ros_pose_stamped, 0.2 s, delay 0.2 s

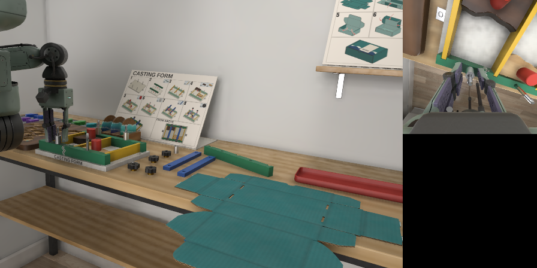R 492 97 920, 0 -1 -100, 34 -94 1, 33. Base. Camera -202 -747 1173, 87 44 -22, 46 -89 6
pose: {position: {x: 0.4922, y: 0.0970, z: 0.9199}, orientation: {x: 0.985, y: 0.172, z: -0.001, w: 0.003}}
gripper: {position: 0.0329}
base: {forward: 0.0000, left: 0.0000, turn_left: 0.000}

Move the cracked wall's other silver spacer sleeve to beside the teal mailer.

pose: {position: {x: 0.4920, y: 0.0965, z: 0.9196}, orientation: {x: 0.985, y: 0.172, z: -0.001, w: 0.003}}
gripper: {position: 0.0000}
base: {forward: -0.0001, left: 0.0001, turn_left: 0.000}
